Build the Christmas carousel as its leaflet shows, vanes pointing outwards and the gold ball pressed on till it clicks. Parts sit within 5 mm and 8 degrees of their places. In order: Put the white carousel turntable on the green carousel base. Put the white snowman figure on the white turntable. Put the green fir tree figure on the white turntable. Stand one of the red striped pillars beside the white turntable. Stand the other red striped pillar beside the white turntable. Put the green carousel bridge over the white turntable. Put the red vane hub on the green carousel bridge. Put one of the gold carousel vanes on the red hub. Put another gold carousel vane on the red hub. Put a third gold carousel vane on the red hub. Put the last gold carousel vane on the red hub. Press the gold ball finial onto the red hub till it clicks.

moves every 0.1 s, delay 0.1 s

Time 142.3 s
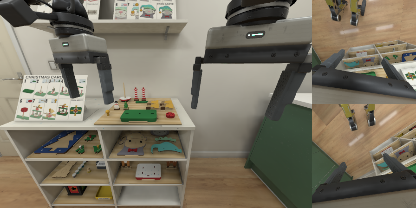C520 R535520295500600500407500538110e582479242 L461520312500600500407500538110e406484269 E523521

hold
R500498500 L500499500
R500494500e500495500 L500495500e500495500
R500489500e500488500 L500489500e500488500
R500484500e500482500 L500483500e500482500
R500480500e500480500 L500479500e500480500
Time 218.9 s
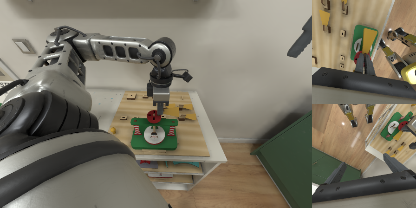C541 R560511278500600500430500572110e581471211 L506575322500600500498500400005e435521339 E546542

L500506500
L500505500
L500505500
L500505500
hold
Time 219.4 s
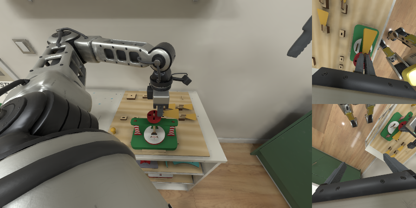C541 R560511278500600500430500572110e581471211 L506578322500600499499499400005e436522339 E546542

L500501500
hold
hold
L500500500500500500513
hold
hold
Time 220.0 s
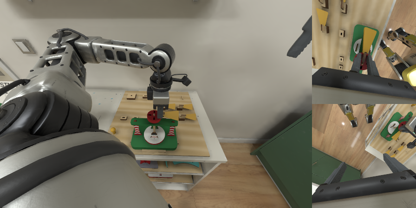C541 R560511278500600500430500572110e581471211 L506578322500600499499499400018e435522339 E546542

hold
L500496500
L500489500
L500484500
L500483500
L506487509
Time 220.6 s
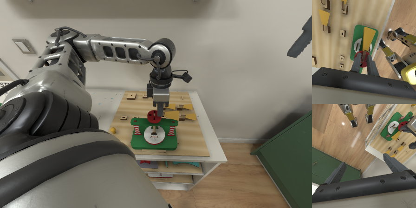C541 R560511278500600500430500572110e581471211 L505574322500600500499500400018e435522339 E546542

L516494524
L526505534500500501506
L532517537500500502500
L534528534500500502500e535500510
L534535529501500502500
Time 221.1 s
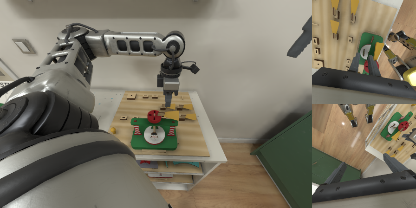C541 R560511278500600500430500572110e581471211 L515574334499600499499499400024e444520342 E546542

L533539524501500502500
L532542521
L531542519501501501500
L529541517501501501500
L525538514501500501500
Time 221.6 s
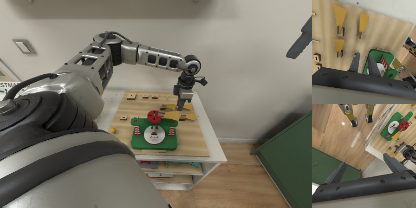C541 R560512278500600500430500572110e582471211 L532594347494600499498499400024e465525346 E546542

L519532511
L512521507
L506510503501500500500
hold
hold
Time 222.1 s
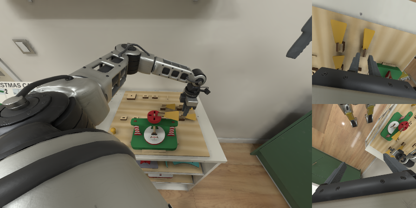C541 R560512278500600500430500572110e582471211 L541608352493600500498500400024e477532345 E546542

hold
L498512500
L498523499e502506499
Re500500500 L498521499499501500500
L500509500500501500476
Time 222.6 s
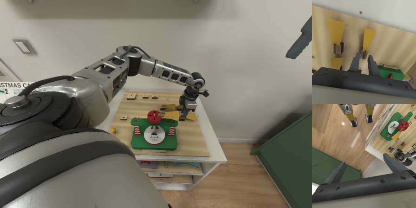C541 R560512278500600500430500572110e582471211 L541614352493600500498500400024e477534345 E546542

L500503500500500500500
hold
hold
L500498500
L500487500
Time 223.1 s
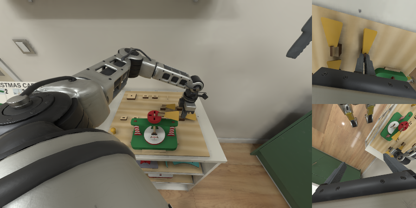C541 R560512278500600500430500572110e582471211 L541616352493600500498500400005e478535345 E546542

L498474499500498500500
L491466495501488500500
L483462491501477499500e476477502
L475460487501469499500e468477501
L469460484501465499500
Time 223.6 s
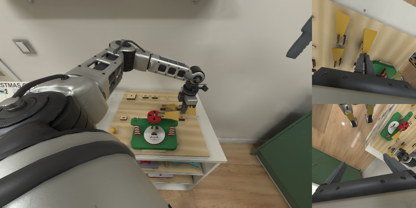C541 R560512278500600500430500572110e582471211 L537602350494600500515501401005e471528346 E546542

L466461482501464499500
L465462480501464499500
L464463479501463499500
L462466479501463499500
L463471479500463499500
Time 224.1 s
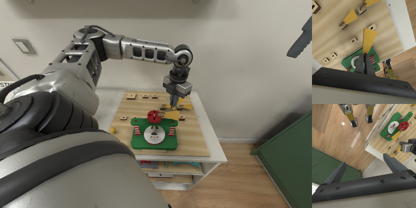C541 R560512278500600500430500572110e582471211 L520581340498600500572502431005e449521343 E546542

L465477479500464499500
L468486480499466499500
L473495482499469499500
L482503488499478500500
L491507493500489500500
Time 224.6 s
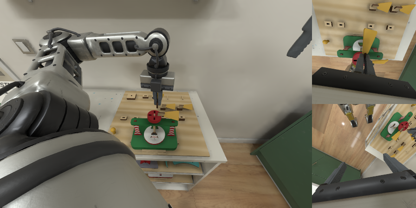C541 R560512278500600500430500572110e582471211 L502571329501600500599499487005e430523337 E546542

L497506497500496501500
hold
L500500500499500500500
hold
hold
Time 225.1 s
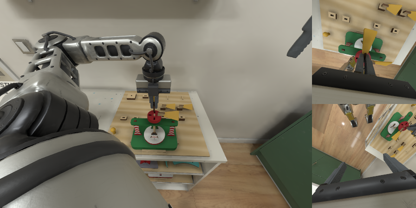C541 R560512278500600500430500572110e582471211 L500573328500600500600500498005e428524336 E546542

hold
L501501500501500502500
L502503500502499503500
L502503500501499504500
L502503500501500504500e509492504
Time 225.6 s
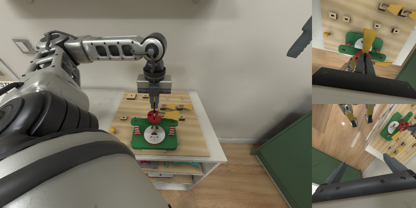C541 R560512278500600500430500572110e582471211 L500573328498600500600502498005e430524336 E546542

L501503500
L500504500
L499505500
L499506500
L500506500
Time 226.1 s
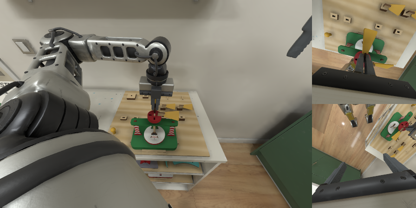C541 R560512278500600500430500572110e582471211 L500575328495600501600505498005e432522337 E546542

L500505500
L500505500
L500505500
hold
hold
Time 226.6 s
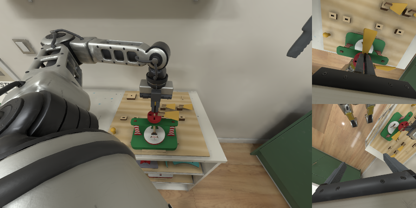C541 R560512278500600500430500572110e582471211 L500578328495600501600505498005e432523338 E546542

hold
L500500500500500500513
hold
hold
hold
